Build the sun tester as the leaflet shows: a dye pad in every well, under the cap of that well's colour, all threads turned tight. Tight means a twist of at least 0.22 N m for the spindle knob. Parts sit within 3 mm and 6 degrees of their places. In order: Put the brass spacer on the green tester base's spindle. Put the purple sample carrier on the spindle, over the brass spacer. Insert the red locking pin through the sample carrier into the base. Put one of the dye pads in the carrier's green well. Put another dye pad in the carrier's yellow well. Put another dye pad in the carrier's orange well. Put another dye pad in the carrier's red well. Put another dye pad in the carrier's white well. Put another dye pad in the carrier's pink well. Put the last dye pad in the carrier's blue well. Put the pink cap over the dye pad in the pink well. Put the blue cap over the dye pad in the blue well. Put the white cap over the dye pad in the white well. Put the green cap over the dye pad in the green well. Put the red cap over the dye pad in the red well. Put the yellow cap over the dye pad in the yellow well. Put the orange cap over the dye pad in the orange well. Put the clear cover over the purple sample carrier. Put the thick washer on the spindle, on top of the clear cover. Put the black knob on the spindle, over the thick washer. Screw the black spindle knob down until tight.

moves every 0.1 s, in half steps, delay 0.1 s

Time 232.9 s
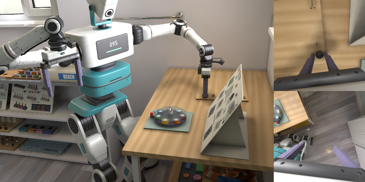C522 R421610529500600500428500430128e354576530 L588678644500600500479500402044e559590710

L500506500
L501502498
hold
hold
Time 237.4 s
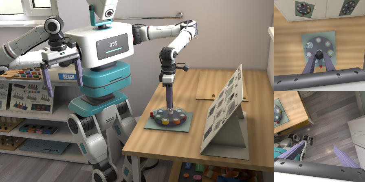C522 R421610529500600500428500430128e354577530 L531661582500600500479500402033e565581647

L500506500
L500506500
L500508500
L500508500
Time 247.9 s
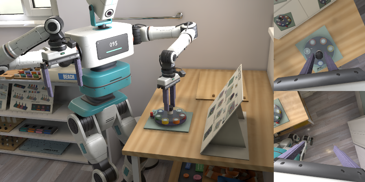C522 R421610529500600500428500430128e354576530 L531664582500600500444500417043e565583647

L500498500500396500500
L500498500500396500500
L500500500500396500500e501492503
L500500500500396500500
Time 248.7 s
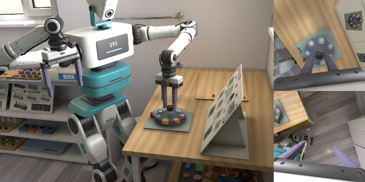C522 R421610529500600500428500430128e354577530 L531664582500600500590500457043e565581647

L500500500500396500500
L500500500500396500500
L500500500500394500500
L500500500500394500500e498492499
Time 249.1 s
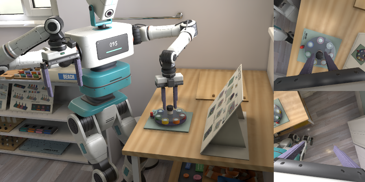C522 R421610529500600500428500430128e354576530 L531664582500600500597500526043e565580647

L500500500500396500500
L500500500500396500500
L500500500500396500500
L500500500500400500500
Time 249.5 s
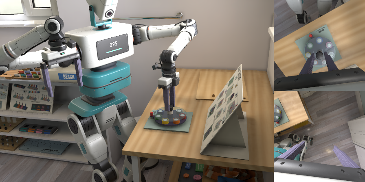C522 R421610529500600500428500430128e354577530 L531664582500600500539500592043e565579647

L500500500500432500500
L500500500500474500500
hold
L500500500501500498480
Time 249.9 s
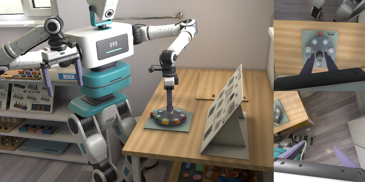C522 R421610529500600500428500430128e354577530 L531664582500600500509500600043e565579647

hold
hold
hold
hold
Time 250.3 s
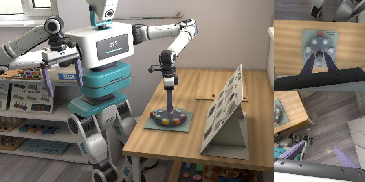C522 R421610529500600500428500430128e354577530 L531664582501600500509500600033e565579646

hold
L500500500499504502500
L500500500499536502500
L500500500500578500500e500498500
L500500500500600500500
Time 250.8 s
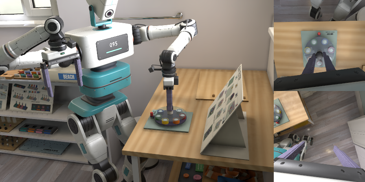C522 R421610529500600500428500430128e354577530 L531664582500600500521500598032e565580647

L498500499500604500500
L498500499500604500500
L498500499500604500500
L498500499499604502500e501498503
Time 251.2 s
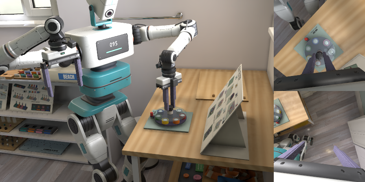C522 R421610529500600500428500430128e354577530 L531664582500600500589500546032e565581647

L498500499499606502500
L498500499500606500500
L498500499499604502500
L498500499499604502500
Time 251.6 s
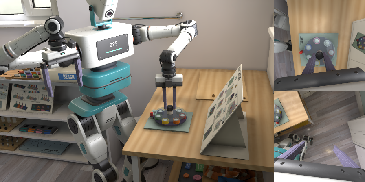C522 R421610529500600500428500430128e354577530 L531664582500600500597500477032e565581647

L498500499500604500500
L498500499500604500500e500498500
L498500499500606500500
L498500499500606500500
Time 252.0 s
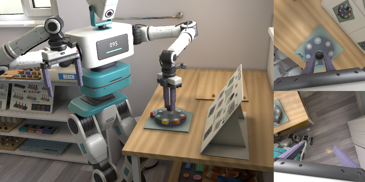C522 R421610529500600500428500430128e354577530 L531665582500600500551500414032e565581647

L498500499502604501500
L497500501502604501500
L497500501500604500500e500498500
L497500501502604501500
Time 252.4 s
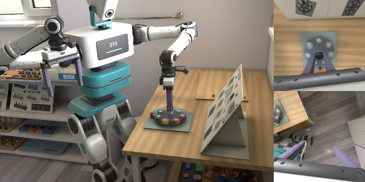C522 R421610529500600500428500430128e354576530 L531665582500600500464500407032e565582647

L497500501502604501500
L497500501500606500500
L497500501500606500500
L497500501502604501500e500496500
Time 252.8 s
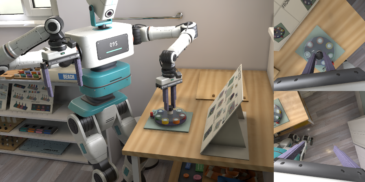C522 R421610529500600500428500430128e354577530 L531665582500600500407500462032e565583647

L499500502500602500500
L499500502500568500500
L499500502500526500500
hold
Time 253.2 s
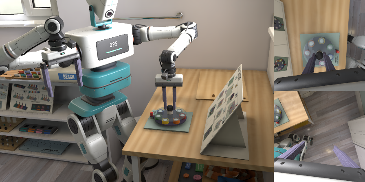C522 R421610529500600500428500430128e354577530 L531665582500600500402500521032e565583647

hold
L500500500502500501511
hold
hold
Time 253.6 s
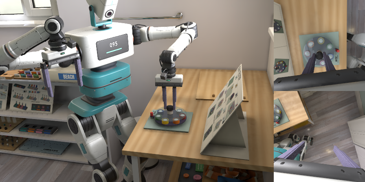C522 R421610529500600500428500430128e354577530 L531665582500600500402500522032e565583647

L499500502500498500500
hold
hold
L501500498500484500500
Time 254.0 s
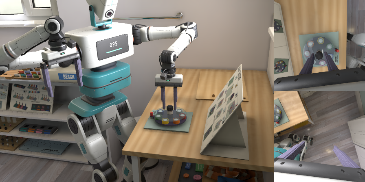C522 R421610529500600500428500430128e354577530 L531665582500600500402500522043e565583647

L501500498500442500500
L500500500500408500500
L500500500500398500500
L500500500500396500500e498492496
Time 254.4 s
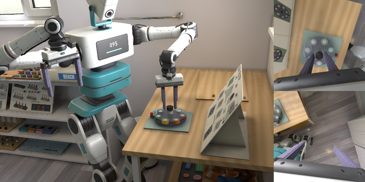C522 R421610529500600500428500430128e354577530 L531665582500600500404500472043e565583647

L500500500500396500500
L500500500500396500500
L500500500500396500500
L500500500500396500500
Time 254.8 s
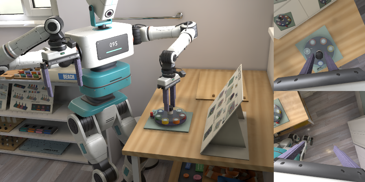C522 R421610529500600500428500430128e354577530 L531665582500600500445500417043e565582647

L500500500500396500500e501494503
L500500500500396500500
L498498499500396500500
L498500499500396500500
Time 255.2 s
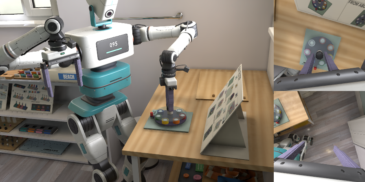C522 R421610529500600500428500430128e354577530 L531665582500600500531500405043e565582647

L500500500500396500500
L500500500498396499500e501494503
L500500500498394499500
L500500500500394500500
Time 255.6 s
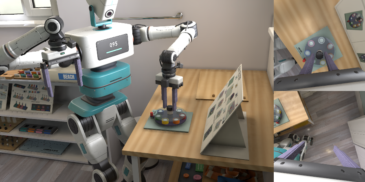C522 R421610529500600500428500430128e354577530 L531665582500600500585500448043e565581647

L500500500500396500500e498494496
L500500500500396500500
L500500500500396500500
L500500500500396500500
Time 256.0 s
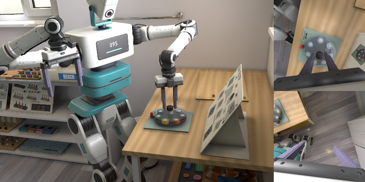C522 R421610529500600500428500430128e354577530 L531665582500600500597500526043e565580647

L500500500500396500500e498490499
L500500500500396500500
L500500500500396500500
L500500500500412500500
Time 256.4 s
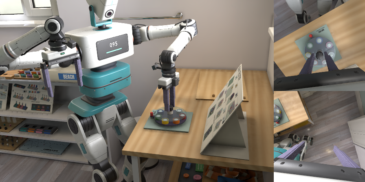C522 R421610529500600500428500430128e354577530 L531665582500600500539500592043e565579646

L500500500500454500500
L500500500500488500500
hold
L500500500500500500479
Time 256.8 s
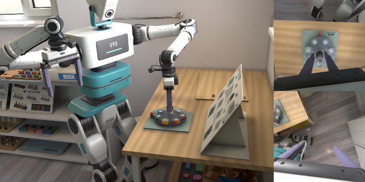C522 R421610529500600500428500430128e354577530 L531665582500600500509500600043e565579646

hold
hold
hold
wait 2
L500500500500518500500
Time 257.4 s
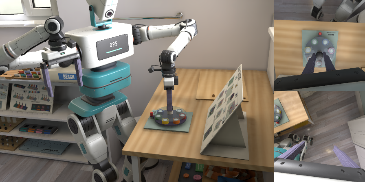C522 R421610529500600500428500430128e354577530 L531665582500600500510500600033e565579646

L500500500500558500500
L500500500500590500500
L500500500500602500500e500498500
L501500498500606500500
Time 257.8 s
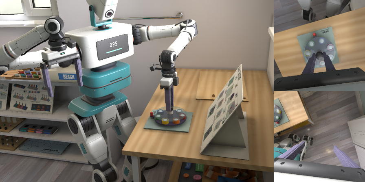C522 R421610529500600500428500430128e354577530 L531665582500600500547500588033e565580647

L501500498500606500500
L499500497500604500500
L499500497500604500500
L498500499500604500500
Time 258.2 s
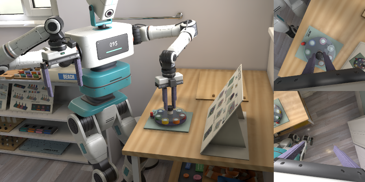C522 R421610529500600500428500430128e354577530 L531665582500600500596500527033e565581647

L498500499500604500500e500498500
L498500499500604500500
L498500499500606500500
L498500499499606502500
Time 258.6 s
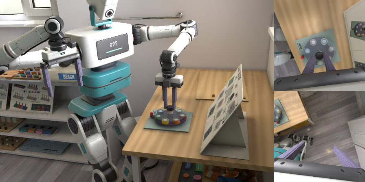C522 R421610529500600500428500430128e354577530 L531665582500600500586500449033e565581647

L497500498499604502500
L497500498500604500500e500498500
L498500499500604500500
L497500501500604500500
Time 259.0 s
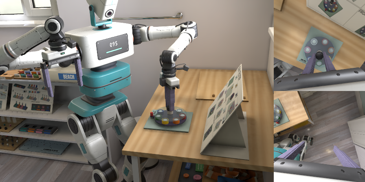C522 R421610529500600500428500430128e354577530 L531665582500600500513500401033e565582647

L497500501500606500500
L497500501500606500500
L497500501500604500500e500498500
L497500501502604501500
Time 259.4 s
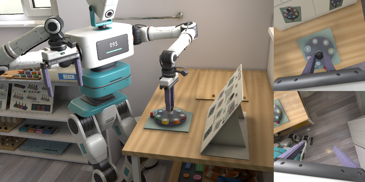C522 R421610529500600500428500430128e354577530 L531665582500600500437500422033e565583647

L497500501502604501500
L497500501500604500500
L499500502500606500500e500498500
L499500502500588500500
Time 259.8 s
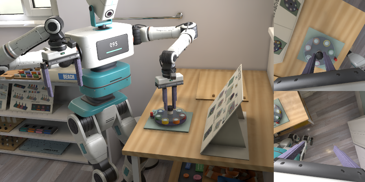C522 R421610529500600500428500430128e354577530 L531665582500600500400500491033e565583647

L499500502500546500500
hold
hold
L499500502500500500510
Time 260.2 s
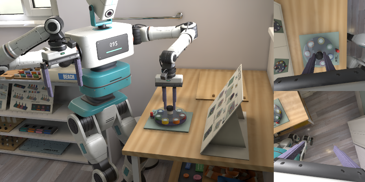C522 R421610529500600500428500430128e354577530 L531665582500600500402500522033e565583647

hold
hold
hold
L500500500500496500500
L501500498500464500500
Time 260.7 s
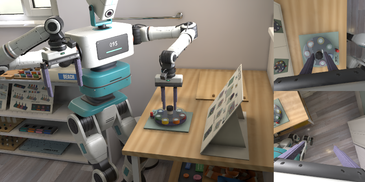C522 R421610529500600500428500430128e354577530 L531665582500600500402500522043e565583647

L500500500500422500500
L500500500500400500500
L500500500500396500500e498494496
L502500501500396500500
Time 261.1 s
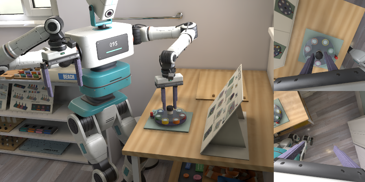C522 R421610529500600500428500430128e354577530 L531665582500600500407500463043e565583647

L500500500500396500500
L500500500500396500500
L500500500500396500500
L500500500500396500500e501494503
